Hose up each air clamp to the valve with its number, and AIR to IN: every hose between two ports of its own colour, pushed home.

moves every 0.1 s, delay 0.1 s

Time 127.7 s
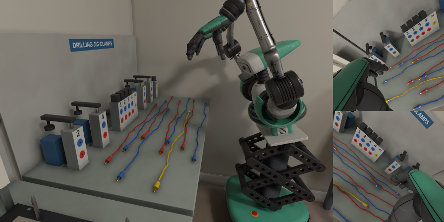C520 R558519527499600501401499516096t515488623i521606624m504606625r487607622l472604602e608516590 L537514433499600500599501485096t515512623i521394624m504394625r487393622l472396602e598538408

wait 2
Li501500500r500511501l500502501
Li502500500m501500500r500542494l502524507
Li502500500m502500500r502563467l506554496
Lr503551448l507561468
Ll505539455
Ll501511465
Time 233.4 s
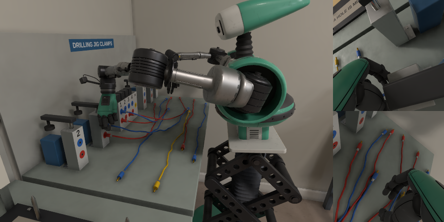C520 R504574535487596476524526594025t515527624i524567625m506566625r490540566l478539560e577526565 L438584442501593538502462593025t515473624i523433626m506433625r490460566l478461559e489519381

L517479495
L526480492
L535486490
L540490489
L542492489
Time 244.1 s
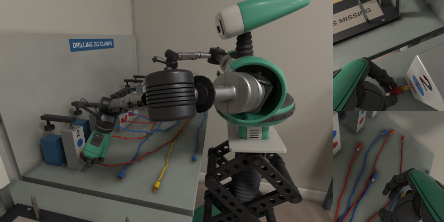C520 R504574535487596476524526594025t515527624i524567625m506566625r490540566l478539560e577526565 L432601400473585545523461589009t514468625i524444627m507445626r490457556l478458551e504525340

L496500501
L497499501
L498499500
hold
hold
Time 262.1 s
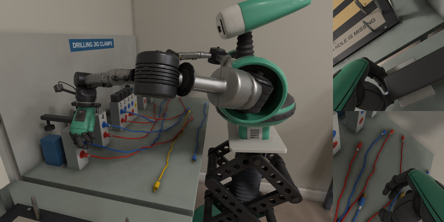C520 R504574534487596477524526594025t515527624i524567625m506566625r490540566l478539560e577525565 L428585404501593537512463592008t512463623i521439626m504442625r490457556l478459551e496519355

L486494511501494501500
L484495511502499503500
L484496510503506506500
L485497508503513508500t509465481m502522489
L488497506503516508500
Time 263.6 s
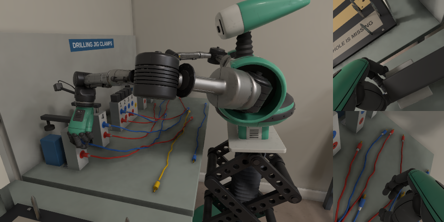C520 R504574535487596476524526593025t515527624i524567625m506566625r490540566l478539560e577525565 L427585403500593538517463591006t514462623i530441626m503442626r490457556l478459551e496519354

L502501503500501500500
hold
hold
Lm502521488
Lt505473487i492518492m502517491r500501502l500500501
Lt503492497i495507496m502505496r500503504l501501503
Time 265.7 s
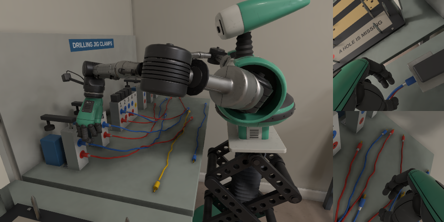C520 R504574535487596476524526594025t515527624i524567625m506566625r490540566l478539560e577526565 L438576401500593538518463591025t515473624i524434625m506433625r490460566l478461560e501515347

L540493490
L527496493
hold
L501500500
hold
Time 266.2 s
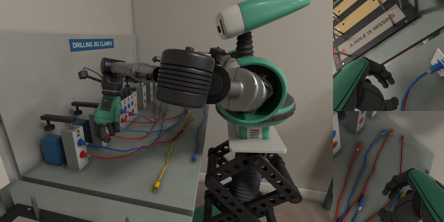C520 R504574535487596476524526594025t515527624i524567625m506566625r490540566l478539560e577526565 L451574398499593538518463591025t515473624i524434625m506433625r490460566l478461560e509516336

L501499501500501499500
R505502496501507499500 L509493505500505500500
R510505492502514498500 L518486510499511501500
R512507490502518497500 L526481515498515501500e506490498
R512507490502519497500 L529479517498517501500
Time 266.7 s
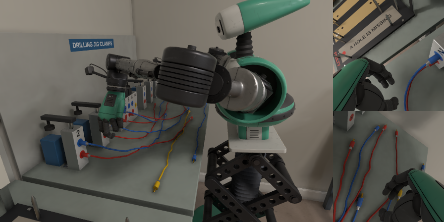C520 R506576533486597480536524590025t515527624i524567625m506566625r490540566l478539560e575525564 L456570401503593537528464589025t515473624i524434625m506433625r490460566l478461560e510515336

R512508490502519496500 L530478518498518501500
R512507490502518496500 L531478518498518501500
R512507490502518496500e491493496 L531478519498518501500
R512507490502519497500e491487495 L531478519498519501500
R511507490502519497500e493485496 L531478518498519501500
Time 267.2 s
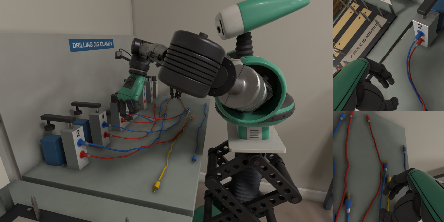C520 R513580528486598489566518573025t515527624i524567625m506566625r490540566l478539560e570525563 L472559410512595530556469577025t515473624i524434625m506433625r490460566l478461560e512510336

R512508490502519497500 L531478518499518501500
R511507491502519497500 L530478519499518501500
R511507491502519496500 L530477519498518501500
R512507491502518496500 L527480516498516501500
R512507490502518497500 L522484513499513501500
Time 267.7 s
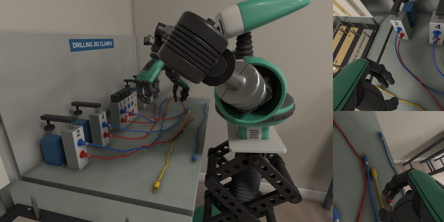C520 R519584524489599497588511547025t515527624i524567625m506566625r490540566l478539560e566521562 L489547420518596521579473556025t515473624i524434625m506433625r490460566l478461560e513503339

R511508490502519497500 L513491507500508500500
R511508490502519497500 L505496503
R511507490502519497500
R511507490501518497500
R511507491501518497500e502501500
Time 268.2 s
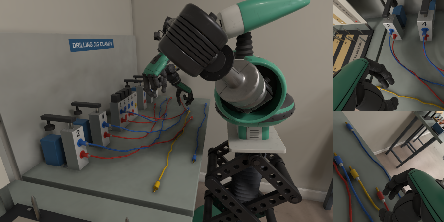C520 R525588519495600504599505515025t515527624i524567625m506566625r490540566l478539560e565523561 L493544423519596519584474548025t515473624i524434625m506433625r490460566l478461560e513501341

R512508491502519497500
R511507491502519497500
R511508491502519496500
R511508491502518496500
R511507491502518497500
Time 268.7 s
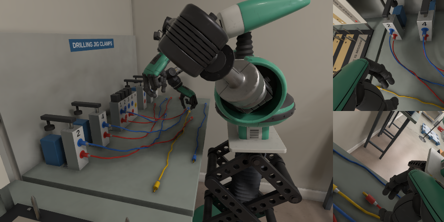C520 R532592514503600509598499480025t515527624i524567625m506566625r490540566l478539560e566525562 L493544423519596519584474548025t515473624i524434625m506433625r490460566l478461560e513501341

R507504494501512499500
hold
R501500500
hold
hold
hold
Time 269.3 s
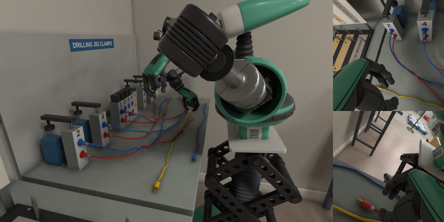C520 R534594513506599510594498467025t515527624i524567625m506566625r490540566l478539560e568527563 L493544423519596519584474548025t515473624i524434625m506433625r490460566l478461560e513501341

R504521506502503499500
R507539511504506498500
R506537509503505498500
R502523504 L500500500
R500514501
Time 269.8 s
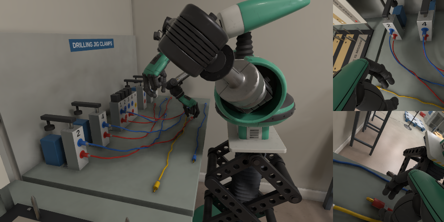C520 R536607516509599513592497462025t515527624i524567625m506566625r490540566l478539560e568530563 L493544423519596519584474548025t515473624i524434625m506433625r490460566l478461560e513501341

R500509500
R500505500
hold
hold
R499500501497502502500t501507499i499496499m500497499r500500499l501500499
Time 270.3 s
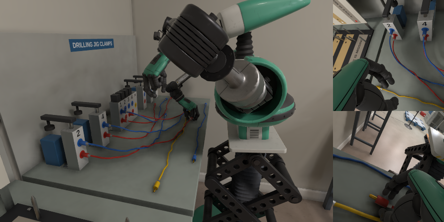C520 R536610516508599513592497462025t515527624i524567625m506566625r490540566l478539560e567532563 L493544423519596519584474548025t515473624i524434625m506433625r490460566l478461560e513501341

R499499502493505503500t501514497i499493498m500494498r500500497l501500497
R499497503491506504500t501516496i499492498m500493498
R499497503492505504500t499495501i501503501m500503501r500500501l500500501
R499498501495503503500t500490502i501505501m500506502l500500502
Rt500488503
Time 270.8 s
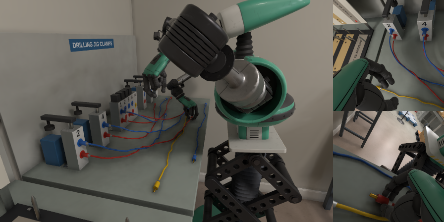C520 R535609517503600500589497455015t515533623i524564625m506563624r490540565l479539558e574533565 L493544423519596519584474548025t515473624i524434625m506433625r490460566l478461560e513501341

Rt500495501m500502501
Rt500499500i500500501
Rt500505499i500499500m500498500
Rt500507500i500495500m500494500
Rt500505500i500494500
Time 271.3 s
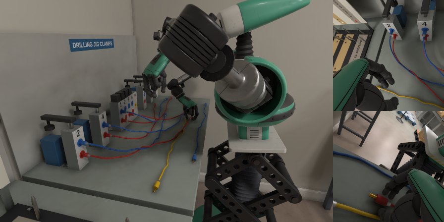C520 R535609516503600500589497455023t515528624i524566625m506566625r490540566l479539559e575533565 L493544423519596519584474548025t515473624i524434625m506433625r490460566l478461560e513501341

Rt500504500m500495500
Rt500504500i500494500m500494500
Rt500504500i500494500m500494500
Rt500502500i500498500m500494500
Rt500504499i499497499m500498499
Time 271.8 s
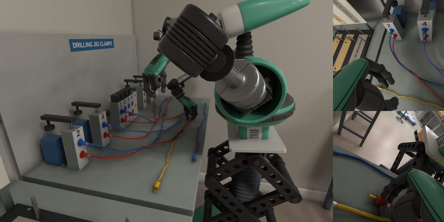C520 R535609516503600500589497455011t515533625i525559626m506558626r490540566l479539559e575533565 L493544423519596519584474548025t515473624i524434625m506433625r490460566l478461560e513501341

Rt501515495i498492497m499494496r500500498l500500499
Rt503525490i497487495m499490494r500500497l501500497
Rt503529488i497484494m499486493
Rr500500497l501501497
Rr500500497l501501497
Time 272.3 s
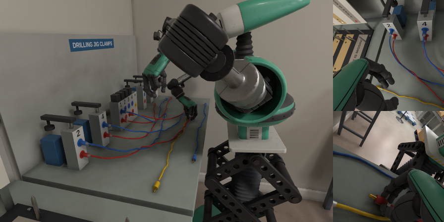C520 R535609516503600500589497455008t515535624i524559626m506557625r490540563l479539557e575533565 L493544423519596519584474548025t515473624i524434625m506433625r490460566l478461560e513501341

Rt503528488
Ri497484494m499486493r500500497l500500498
hold
Rr500501497l500500498
R500497500
